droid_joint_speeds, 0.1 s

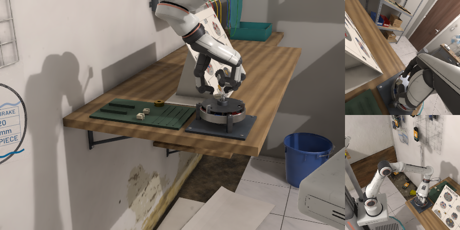R joints -8 27 95 -59 105 112, 561 -40 78, 2 -2 -100, -62 -79 0, 13, tips 24 42 154, 25 91 156, 9 62 105, -14 57 93, -30 56 84. Torso joints 491. Base. Camera -137 880 473, 65 -67 -37, -72 -69 -1

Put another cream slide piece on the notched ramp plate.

[-0.09, -0.14, -0.07, -0.23, 0.21, -0.33, 0.91, 0.000, 0.000, 0.000, 0.000, 0.000, 0.000, 0.000, 0.000, 0.000, 0.000, 0.000, 0.000, 0.000, 0.000, 0.000, -0.001, 0.000, 0.000, 0.00]
